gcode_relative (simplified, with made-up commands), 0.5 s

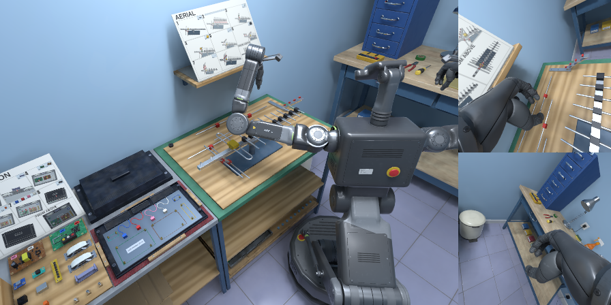R 354 -362 1126, 11 -1 -99, 99 -10 11, 28, tips 15 25 124, 24 68 125, 7 68 125, -10 40 66, -21 39 60. L 391 462 1123, 0 0 -100, -100 0 0, 28, tips 15 -25 125, 24 -69 126, 6 -68 125, -10 -40 66, -21 -39 59. Base. Camera -825 465 1739, 75 11 -66, 9 -99 -6

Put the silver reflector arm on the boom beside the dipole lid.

T1 G91 G1 X0.3 Y-1.6 Z-0.6 A0.0 B0.0 C0.0 S27.8
T2 G91 G1 X0.3 Y-1.6 Z0.6 A0.0 B0.0 C0.0 S28.5
M100 (base) -0.9 10.3 -1.9
